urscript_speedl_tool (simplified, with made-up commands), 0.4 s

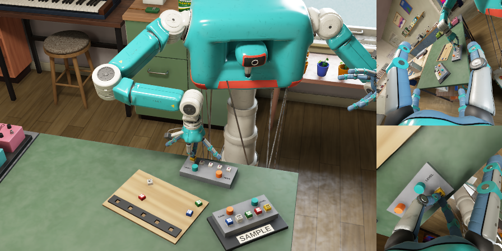R -8 1060 1190, 0 100 1, 37 -1 93, 0, tips 0 -6 123, 96 0 109, 0 6 124, -95 0 110. L 486 803 1179, -96 21 -16, -17 -3 98, 126, tips 0 73 123, 73 0 123, 0 -73 123, -73 0 123. Base. Camera 1125, -1 62 79, 100 2 0

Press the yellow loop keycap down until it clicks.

right: speedl(in_tool([0.003, 0.001, 0.020, 0.00, 0.00, 0.02]), a=5)
right: rq_move(254)
right: set_thumb([0.000, 0.019, -0.012])
right: set_index([-0.017, 0.000, 0.012])
right: set_middle([0.000, -0.026, -0.018])
right: set_ring([0.029, 0.000, 0.022])
left: speedl(in_tool([0.000, 0.000, 0.000, 0.00, 0.00, 0.00]), a=5)
left: rq_move(0)
left: set_thumb([0.000, 0.000, 0.000])
left: set_index([0.000, 0.000, 0.000])
left: set_middle([0.000, 0.000, 0.000])
left: set_ring([0.000, 0.000, 0.000])
set_base([0.000, 0.000, 0.000])
